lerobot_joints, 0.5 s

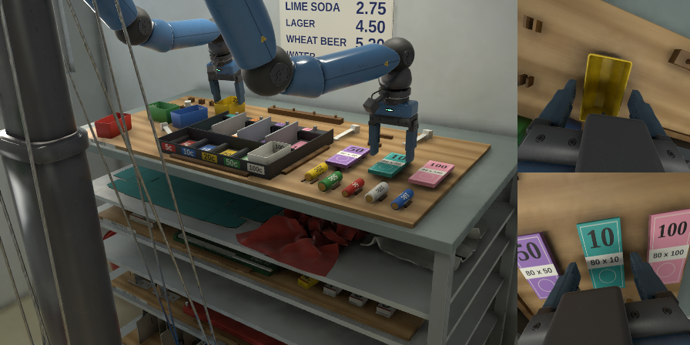R joints 24 16 78 0 -94 -25, 498 -400 56, 0 0 -100, 3 -100 0, 76. L joints 1 32 55 -1 -76 9, 656 227 67, 18 3 -98, 16 -99 0, 78. Torso joints 828. Base. Camera -600 -883 514, 72 58 -39, 61 -79 -5
{"right_j1.pos": 23.7, "right_j2.pos": 16.4, "right_j3.pos": 77.5, "right_j4.pos": -0.2, "right_j5.pos": -94.1, "right_j6.pos": -25.4, "right_grip.pos": 80, "left_j1.pos": 0.6, "left_j2.pos": 31.8, "left_j3.pos": 54.7, "left_j4.pos": -1.4, "left_j5.pos": -76.3, "left_j6.pos": 8.7, "left_grip.pos": 83, "t1.pos": 828.2, "forward.pos": 0.0, "left.pos": 0.0, "turn_left.pos": 0.0}

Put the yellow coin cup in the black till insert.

{"right_j1.pos": 23.7, "right_j2.pos": 16.4, "right_j3.pos": 77.5, "right_j4.pos": -0.2, "right_j5.pos": -94.1, "right_j6.pos": -25.4, "right_grip.pos": 80, "left_j1.pos": 0.6, "left_j2.pos": 32.1, "left_j3.pos": 52.4, "left_j4.pos": -1.4, "left_j5.pos": -74.3, "left_j6.pos": 8.8, "left_grip.pos": 57, "t1.pos": 828.2, "forward.pos": 0.1, "left.pos": 0.1, "turn_left.pos": 0.0}
